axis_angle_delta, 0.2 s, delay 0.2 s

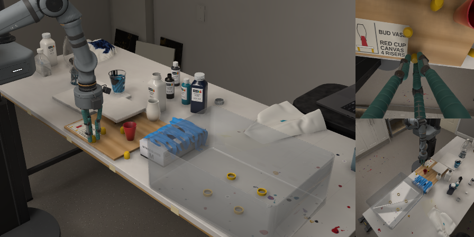R 323 275 36, 0 0 -100, 64 77 0, 20. Base. Camera 1583 -515 904, -63 61 -48, 70 71 0

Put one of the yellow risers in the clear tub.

position: 0.0 0.3 2.1; rotation: 0.73 -0.69 0.00 0.5; gripper: 1.3
